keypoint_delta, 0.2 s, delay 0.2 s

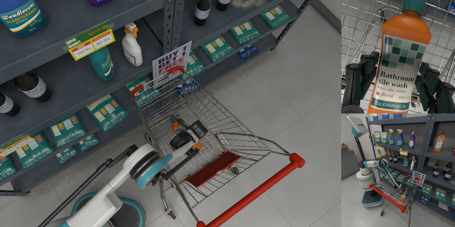R 146 1306 338, -11 98 16, 80 -1 60, 77. Camera 1844, 4 94 33, 100 -4 0

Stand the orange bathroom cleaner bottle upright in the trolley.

R495505506516502495501502484
